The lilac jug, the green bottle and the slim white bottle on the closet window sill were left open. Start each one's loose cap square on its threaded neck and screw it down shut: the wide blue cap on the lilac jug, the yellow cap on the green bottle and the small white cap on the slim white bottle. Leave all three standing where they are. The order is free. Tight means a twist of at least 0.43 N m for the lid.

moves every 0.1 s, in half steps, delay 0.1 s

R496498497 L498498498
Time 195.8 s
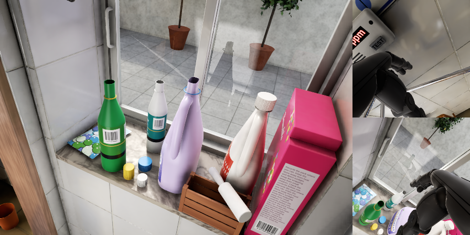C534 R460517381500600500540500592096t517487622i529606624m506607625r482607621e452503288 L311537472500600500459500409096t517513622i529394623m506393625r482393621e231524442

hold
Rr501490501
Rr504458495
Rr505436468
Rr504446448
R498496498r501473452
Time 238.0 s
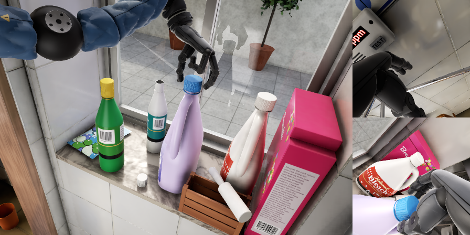C534 R518565396493596473592496461059t517508624i527584625m506585625r487542562e447533359 L311537472500600500459500409096t517513622i529394623m506393625r482393621e230523442

hold
R496488497r500500502
R496476497
R494462499502486498500
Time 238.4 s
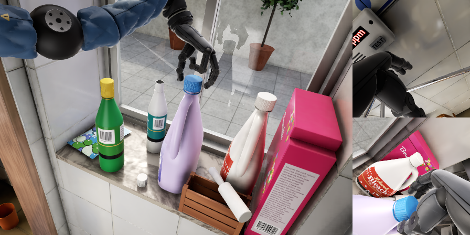C534 R518564396493596473592496461060t517508624i527585625m506585625r487541566e447532359 L311537472500600500459500409096t517513622i529394623m506393625r482393621e230524442

R494454499506468499500e522516451
R495466495512450500500e533530426
R495484493514438500500e531536412
R493496493516428503500t500501500i500499500m500499499
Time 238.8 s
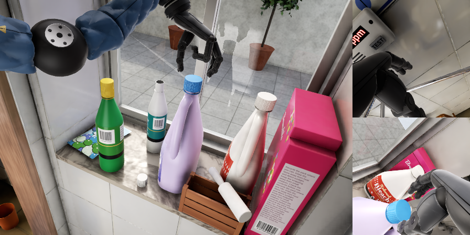C534 R518557396501598478599496488060t517508624i527585625m506585625r487541567e452536349 L311537472500600500459500409096t517513622i529394623m506393625r482393621e230524442

R493500493517420507500t500506500i500497500m500497499r500500499
R495500493517416509500t500501500i500499500m500499500r500499500
R497500495516414511500t500501500
R499500496516420513500r500500501
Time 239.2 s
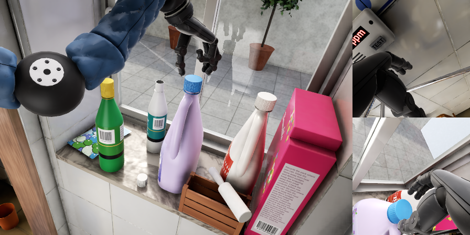C534 R517557395506599491589499546056t517511624i527583625m506583625r487540566e456542328 L311537472500600500459500409096t517513622i529394623m506393625r482393621e230523442

R499498496512438510500
R499498496507458507500
R498498498503480505500
hold
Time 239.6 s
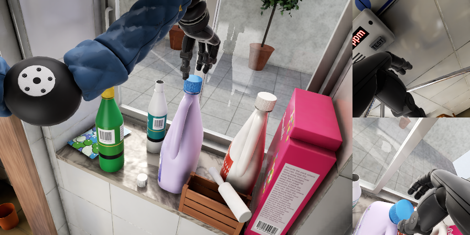C534 R517558395501600499562500578057t517510624i527583625m506584625r487540567e457541322 L311537472500600500459500409096t517513622i529394623m506393625r482393621e230524442

hold
R494512497
R494524497
R496530499
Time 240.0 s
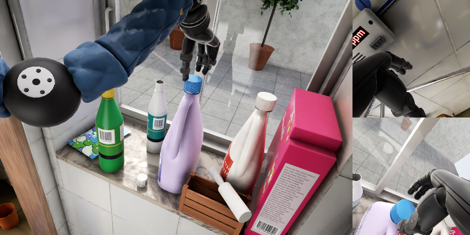C534 R517560395500600500562500578057t517510624i527583625m506584625r487540567e457541322 L311537472500600500459500409096t517513622i529394623m506393625r482393621e231524442

R496526499
R496518499
R496508497t500503500i500497500m500497500
Rt500505500i500495500m500495500
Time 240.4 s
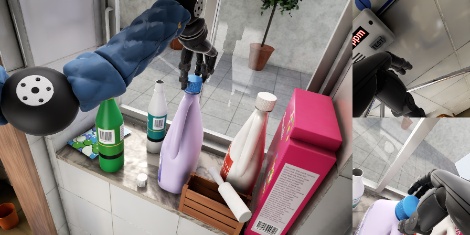C534 R517565395500600500562500578057t517510624i527583625m506584625r487540567e457544320 L311537472500600500459500409096t517513622i529394623m506393625r482393621e230524442

Rm500495500
Rt500504500i500495500m500495500
Rt500504500i500495500m500494500
Rt500504500i500495500m500494500
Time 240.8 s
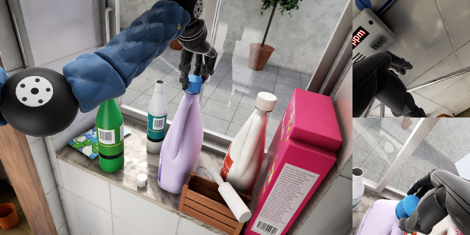C534 R517566395500600500562500578046t517515624i526578625m506578625r487540567e457544320 L311537472500600500459500409096t517513622i529394623m506393625r482393621e230524442

Rt500499500i500495500m500494500
Ri500495500m500500499
Rt500505500i500499500m500497499r500500499
Rt501511498i500498499m500496498r500500497
R496496497500502500500t501516498i500496499m500493498
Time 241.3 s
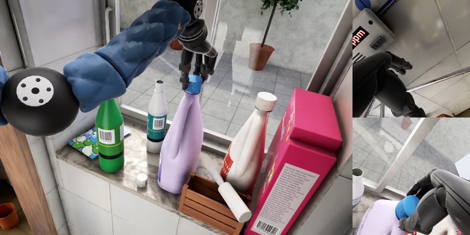C534 R517566396500600500562500578043t517515624i526573625m506575625r487540567e457544320 L311537472500600500459500409096t517513622i529394623m506393625r482393621e230524442

R496496497500518500500t501514498i500494499r500500497
R498496500500538498500i499493499m500492498r500500497
R498498500500560500500r500500497
R498498500500576500500t501511498i500495499r500500497
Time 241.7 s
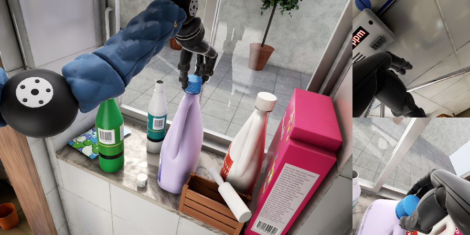C534 R517566395500600500573500569040t517517624i526574624m506575625r487541563e456545320 L311537472500600500459500409096t517513622i529394623m506393625r482393621e230524442

R498498500500584500500t501510499m500493499r500500497
R498496500500586500500t501511498
R498496498500586500500t501513498i500494499m500492498r500501497
R498496498498584500500
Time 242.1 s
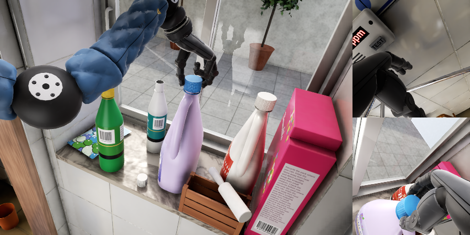C534 R518566396500600500599500515040t517517624i526573624m506575625r487541560e455546329 L311537472500600500459500409096t517513622i529394623m506393625r482393621e230524442

R496496499498570500500r500501498
R496496499500550500500t501510499i500495500m500494499
R496496497500526500500t500503500i500498500m500498500r500500501
Rt500499500i500501500m500501500
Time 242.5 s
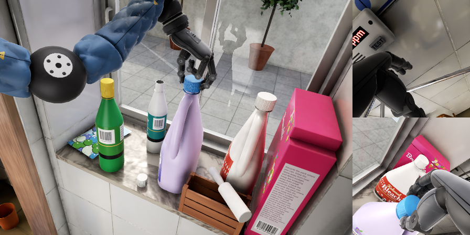C534 R518566396500600500593500464040t516517624i526574624m506575625r487542557e452544343 L311537472500600500459500409096t517513622i529394623m506393625r482393621e230523442

Rt500498500
Rt500498500i500502500m500502500
Rt500497500i500502500m500502500
Rt500495500i501506500m500506500r500499501
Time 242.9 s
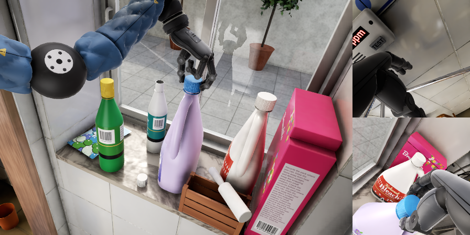C534 R518566396500600499592500460044t516515624i526576625m506577625r487542558e452544344 L311537472500600500459500409096t517513622i529394623m506393625r482393621e230523442

Rt500493500i501510500m500509499r500499504
Ri501508500m500507499r500499506
R496498497i500504500m500503500r500499506
Rr500500504
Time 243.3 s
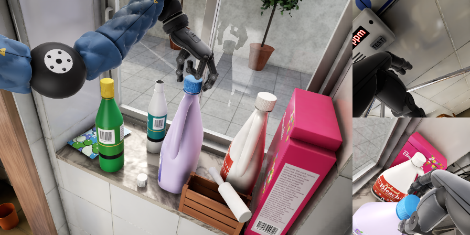C534 R518566396500600499592500461059t516509624i527584625m506585625r487540562e452544344 L311537472500600500459500409096t517513622i529394623m506393625r482393621e230523442

Rt501500500
R498494498r500500501
R498484498r500500501
R496470497500496500500
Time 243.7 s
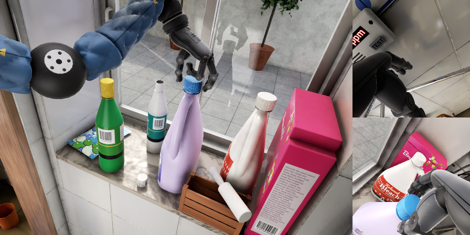C534 R518566396500600499592500461060t517508624i527585625m506585625r487540566e452544344 L311537472500600500459500409096t517513622i529394623m506393625r482393621e230524442

R496458497500478498500e511484486
R496456497500456498500e516488464
R496472497500430500500
R496490497502410502500t500502500i500498500m500498500
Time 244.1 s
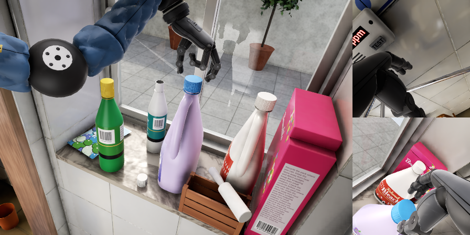C534 R518558396501600499597499477060t517508624i527585625m506585625r487540567e454541340 L311537472500600500459500409096t517513622i529394623m506393625r482393621e230523442

R497498495502400502500t500504500m500498499
R497500495502398500500t500501500i500499500
R494500497502400500500
R494500497502406500500t500499500
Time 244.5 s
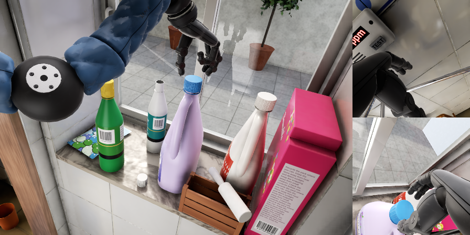C534 R517558395500600499589500547056t517511624i527583625m506583624r487540567e457542325 L311537472500600500459500409096t517513622i529394623m506393625r482393621e230524442

R496500497502422500500
R498500498502440500500
R496498499500466498500
R496496497500488498500
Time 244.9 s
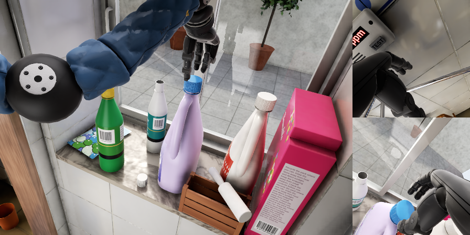C534 R517558395500600500547500588057t517510624i527583625m506583624r487540567e457540324 L311537472500600500459500409096t517513622i529394623m506393625r482393621e230524442

hold
hold
R496512497
R497524495
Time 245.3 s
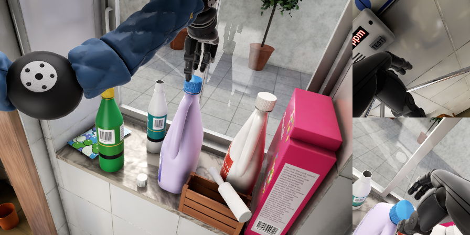C534 R517558395501600500542499591057t517510624i527583625m506583624r487540567e457540324 L311537472500600500459500409096t517513622i529394623m506393625r482393621e230524442

R497528495
R498524498
R496518499
R496508499t500502500i500497500m500498501
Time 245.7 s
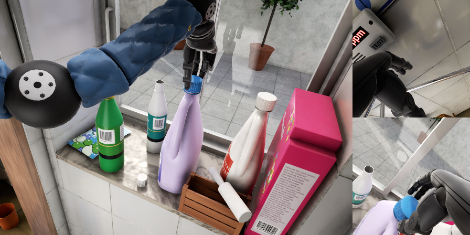C534 R517564395501600500542499591057t517510624i527583625m506583624r487540567e457542322 L311537472500600500459500409096t517513622i529394623m506393625r482393621e230524442

R496502497t500505500i500495500m500495501
Rm500495500
Rt500504500i500495500m500495500
Rt500504500i500495500m500494500
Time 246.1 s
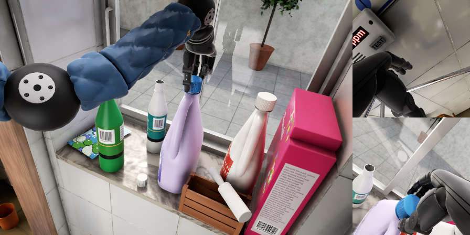C534 R517566395500600500542500591050t517513624i527580625m506579625r487540567e457543322 L311537472500600500459500409096t517513622i529394623m506393625r482393621e230524442

Rt500504500i500495500m500495500
Rt500504500i500495500m500498500
Rt500499500i499495500m500500499
Rt500508499m500495499
Rt502524494i499489497m500487496r500500498
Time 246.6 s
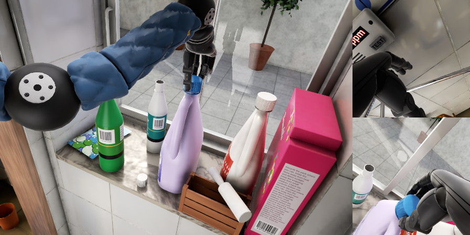C534 R517566395501600500542499591041t517517624i526574625m506575625r487540567e457543322 L311537472500600500459500409096t517513622i529394623m506393625r482393621e230524442

Rt503539488i499482495m500480494r500500497
Rt504539487i499481494m500481493
R496496497500504500500t503530491i499485496m500484495r500500497
R496496497500516500500t503528493i499486497m500485496r500500497
R498496500500528500500m500485495
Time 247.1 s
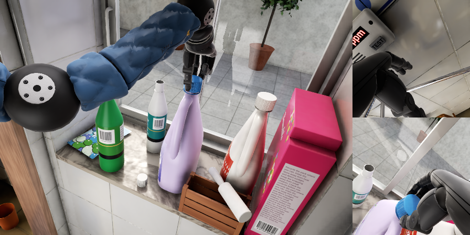C534 R517566395500600500545500589038t517519623i526573624m506574624r487540563e457543322 L311537472500600500459500409096t517513622i529394623m506393625r482393621e230524442

R498504498500536500500t503528492r500500497
R498512498498538502500
R500522498497538504500t503533490i499484496m500484495r500500497
R502530498495542503500t504536488i499482495m500482494r500501498
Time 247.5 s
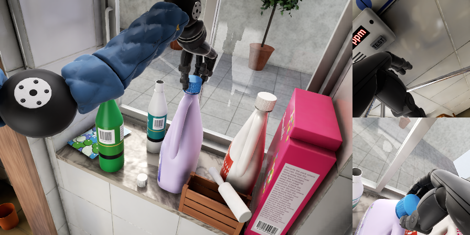C534 R517566395500600500567500574039t517518623i526573624m506574624r487540560e456545320 L310537472500600500459500409096t517513622i529394623m506393625r482393621e230523442

R505538497495550503500t504541485i498480494m500481493r500501498
R507544497495558505500
R507546497495578505500r500501499
R507546497495598505500
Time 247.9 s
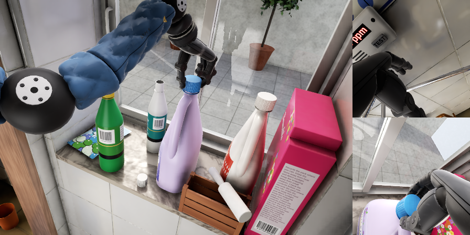C534 R517567395498600501591501542038t516517623i526571624m506572623r487541557e456546323 L309537472500600500459500409096t517513622i529394623m506393625r482393621e231524442

R508546499495610505500
R508546499495610503500
R504544501495594503500
R502542498495572503500
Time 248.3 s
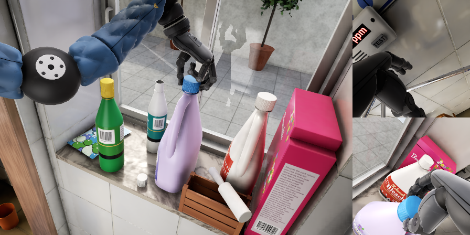C534 R518567396498600503594503465038t509516622i525568623m506572622r487542557e453545341 L310537472500600500459500409096t517513622i529394623m506393625r482393621e231524442

R503542496496542501500t512543487i499486497m500483496r500501499
R503542492
hold
hold
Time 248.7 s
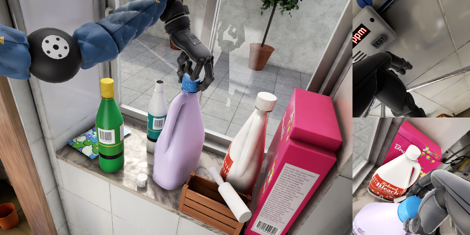C534 R518567397499600503582503443038t509515622i525568623m506571622r486543556e450541351 L310537473500600500459500409096t517513622i529394623m506393625r482393621e231524442

hold
hold
R501532492495496503500
R500520490495490503500e507510483
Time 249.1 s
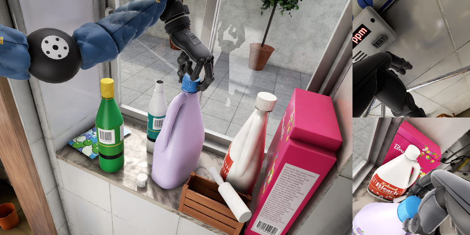C534 R518567397499600503582503443038t510515622i525568623m506571622r486543556e450541351 L310537472500600500459500409096t517513622i529394623m506393625r482393621e231524442

R500508490497488504500
R500498490498490502500t506534492i499488497m500487496
R497498493498494502500t501511499i500495499m500495499
Rt498498499i500499499m500499499
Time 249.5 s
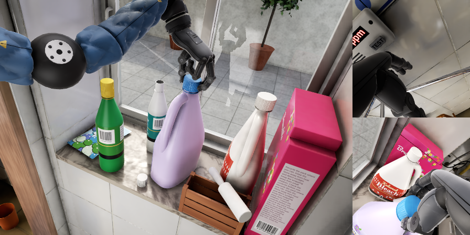C534 R518566396497600502586503449038t513516623i526570624m506572624r486543556e451541348 L311537472500600500459500409096t517513622i529394623m506393625r482393621e231524442

R497500495500498500500t498498499i500500499m500500499
Rt498498499i500501499m500502499
Rt498499500i500502500m500503500
Rt499497500i501507501m500506501r500499502
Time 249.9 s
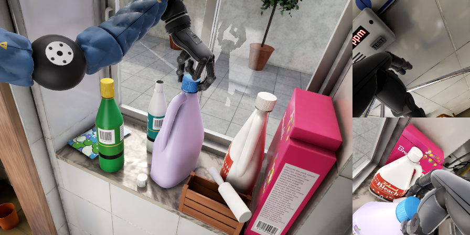C534 R518567396497600502586503450044t512511622i526570623m506573623r486543556e451541347 L311537472500600500459500409096t517513622i529394623m506393625r482393621e230524442

R497498495t502494500i501513501m500512501r500499505
Rt504495501i501512501m500510501r500499505
Rt505498501i501509500r500499505
Ri500504500r500499505
